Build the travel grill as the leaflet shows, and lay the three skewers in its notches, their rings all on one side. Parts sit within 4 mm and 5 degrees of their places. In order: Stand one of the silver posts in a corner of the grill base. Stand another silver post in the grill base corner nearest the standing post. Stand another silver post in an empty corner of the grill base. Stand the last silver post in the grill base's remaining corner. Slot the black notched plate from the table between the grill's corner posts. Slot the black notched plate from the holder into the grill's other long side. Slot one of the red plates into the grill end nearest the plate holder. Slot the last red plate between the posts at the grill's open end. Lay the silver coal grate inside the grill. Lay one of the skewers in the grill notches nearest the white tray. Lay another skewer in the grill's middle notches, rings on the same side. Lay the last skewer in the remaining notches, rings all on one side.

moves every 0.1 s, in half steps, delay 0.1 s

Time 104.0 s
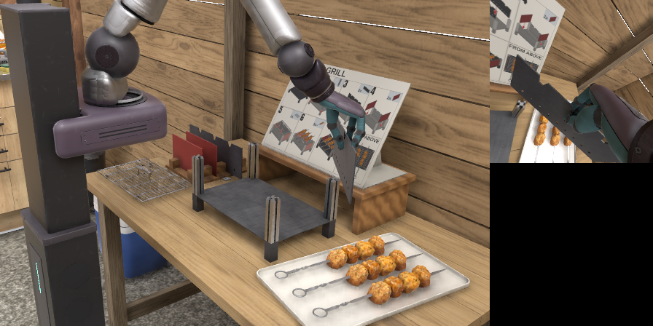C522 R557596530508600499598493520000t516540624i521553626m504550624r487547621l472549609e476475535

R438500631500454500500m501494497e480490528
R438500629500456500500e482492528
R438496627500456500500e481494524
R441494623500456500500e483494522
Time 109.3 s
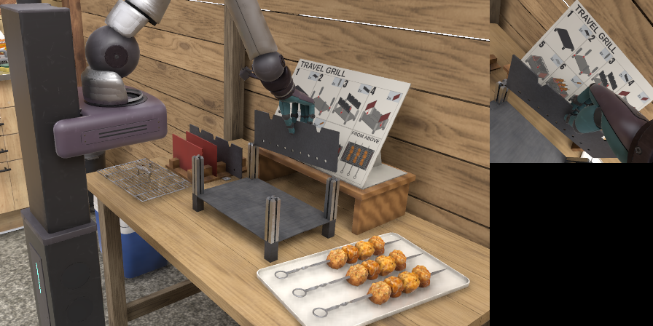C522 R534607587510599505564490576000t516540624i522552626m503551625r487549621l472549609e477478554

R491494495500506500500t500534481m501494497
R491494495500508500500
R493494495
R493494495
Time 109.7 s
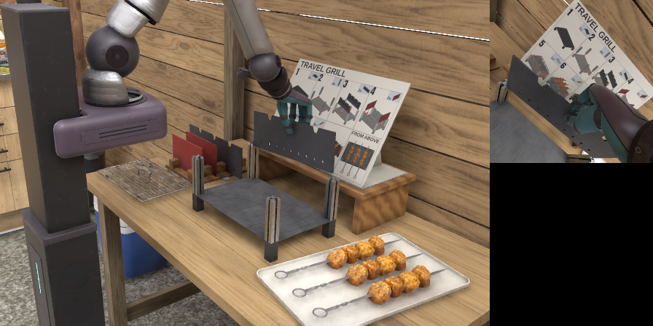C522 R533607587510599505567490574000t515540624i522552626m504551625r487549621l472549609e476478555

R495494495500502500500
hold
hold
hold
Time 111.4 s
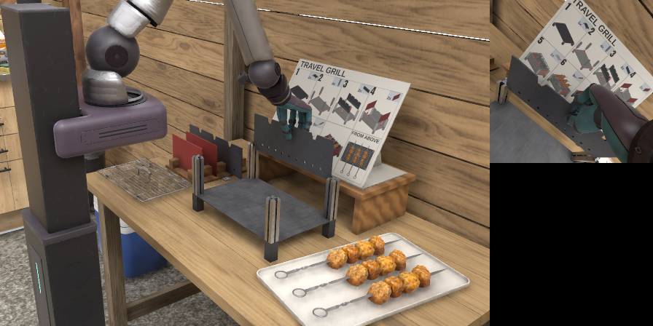C522 R533610586508599507569489572000t515540624i522552626m504551625r488549621l472549609e479480554

R498516498r501495497
R498536498
R498556498502500502500e537550539
R500562498e537558553
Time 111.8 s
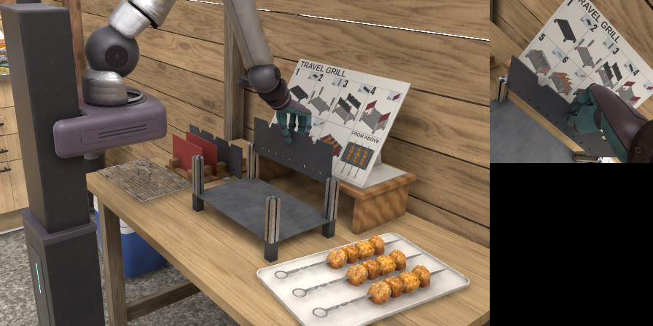C522 R533614585508599508569489572000t515540624i522552626m504551625r488549621l472549609e481482556

R500566498e534564563
R498566498e530568563
R498564498e527568554
R498560498500502500500t500534482r500496498e522564549
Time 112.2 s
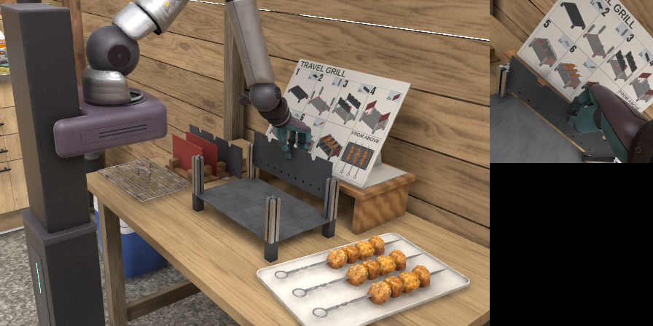C522 R533627585507599508569489572000t515540624i522552626m504551625r488549621l472549609e488495567

R498548498e517558541
R500536498e509544536
R498520498e505530523
hold
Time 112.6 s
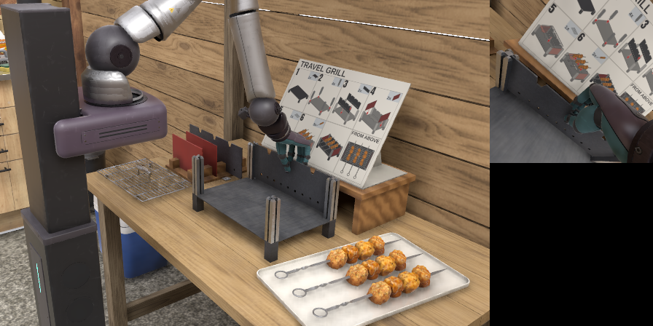C522 R533635585507599508569489571000t515540624i522552626m504551625r487549621l472549609e491502572

hold
hold
R500500498t500527487i497479490m501496498
R500498498t500510496i499493497m500499499r500499500
Rt500499500i500501500m500501500r500501500l500501500
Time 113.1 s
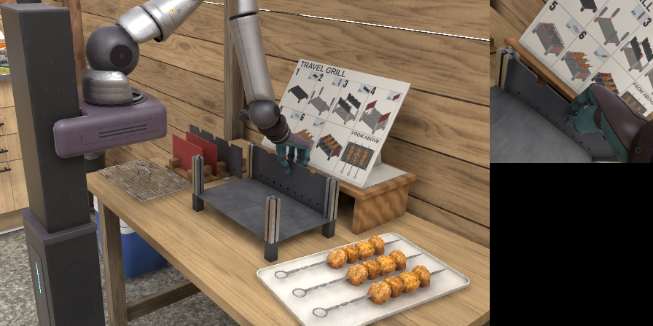C522 R533636585507599508569489571000t515539624i522552626m504551625r487549621l472549609e491504574

Rt500497500i500503500m499503500r500503500l500504500
Rt500495500i500506500m500505500r500503499l500505500
Rt499485500i500517500m500513500r500520501l499519501
Ri499517500m500514500r500518501l500517500
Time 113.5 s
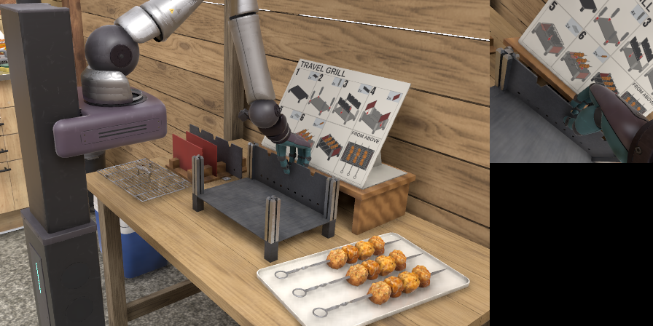C522 R533635585507599508569489571011t515532624i522559626m504557625r487555621l472557610e491504574

Rt500492500i499510499r500513500
Rt500499500i500502499m500505501r500504500l501506499
hold
Ri500499500
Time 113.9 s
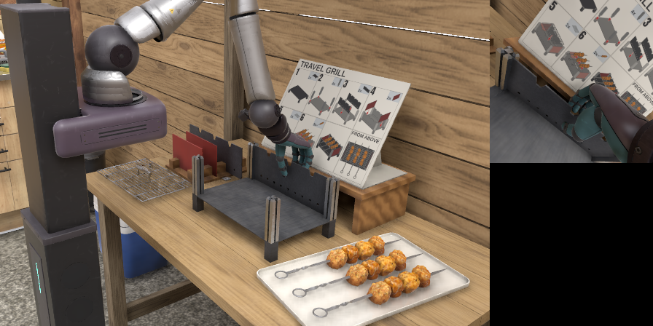C522 R533636585507599508569489571029t515524624i521569625m504568625r487569622l473570609e491504574

R498498498t500501500
hold
R498496498
R498492498
R498466498
R498438502
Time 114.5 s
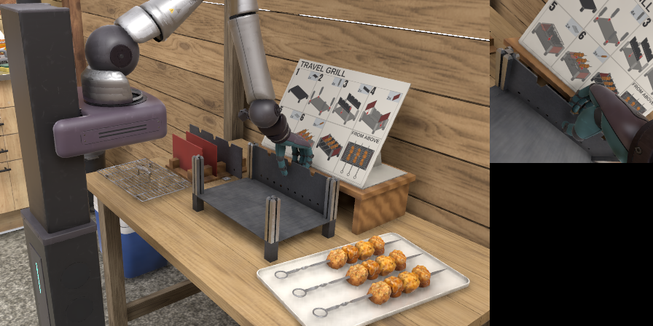C522 R533635585507599508569489571028t515525624i521569625m504568626r487569622l473571609e490502574

R488412516499498506500
R475402537496494516500
R457414567491490525500
R444432587488488529500
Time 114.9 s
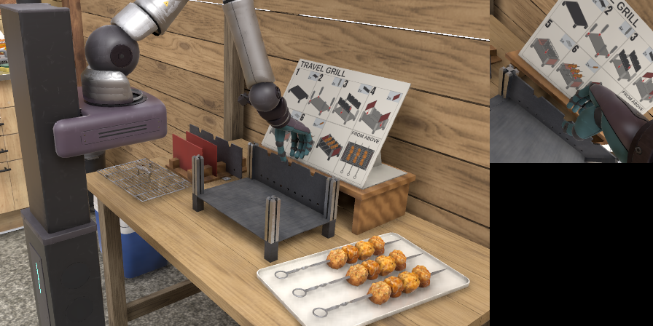C522 R531624588503600508569492572028t515525624i521569625m504568626r487569622l473571609e484492570

R436450598484490528500
R436460602483490524500
R433466606481490518500e442480539
R429472609482492512500e417492579
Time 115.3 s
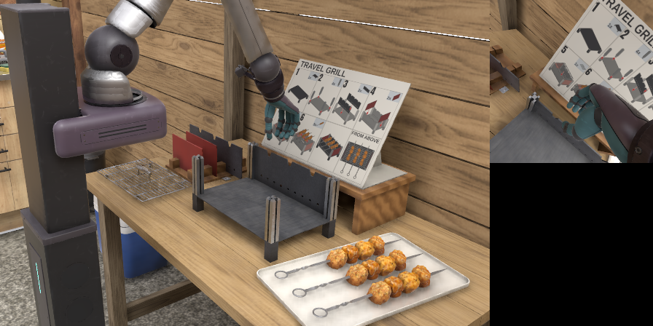C522 R521614603487599500564509576028t515525624i521569625m504568626r487569622l473571609e475482566

R422478615483492508500
R418486614484494502500
R418492614486496496500
R418498614491498491500
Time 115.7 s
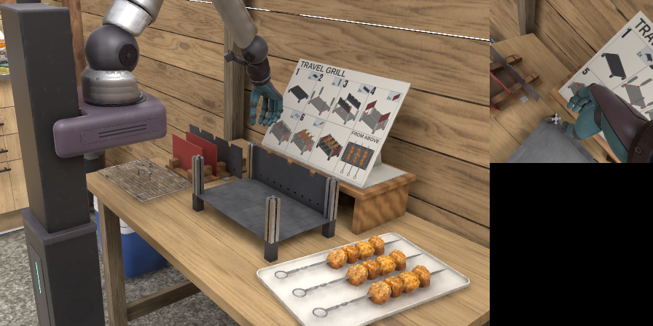C522 R509610621481598489559520578028t515525624i521569625m504568626r487569622l473571609e461482580

R416506612496498487500
R416514612500500484500
R417522608508502483500
R417528606515504482500
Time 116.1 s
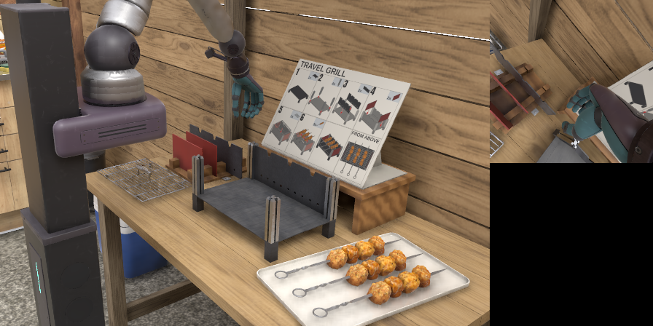C522 R494612643489598484560519578028t515525624i521569625m504568626r487569622l473571609e440487595

R420532600521504483500
R423536594524504483500
R432540584524504483500
R444542571524506487500
